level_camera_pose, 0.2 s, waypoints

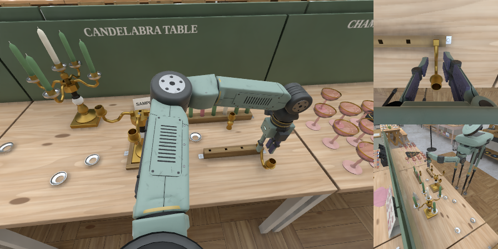R 310 537 417, -1 100 5, 100 0 9, 34. Base. Camera 1353, 0 70 71, 100 0 0
R578634354499600505600500509034 B500500500

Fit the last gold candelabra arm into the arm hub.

R578635354
